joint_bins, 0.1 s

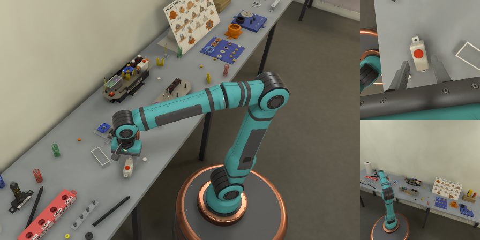R joints -23 -12 115 0 77 111, 493 183 927, 0 -1 -100, 100 3 0, 45. Camera 201 1031 2125, 8 -68 -73, -98 -17 6

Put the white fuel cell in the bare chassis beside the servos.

128 129 131 128 125 128 104
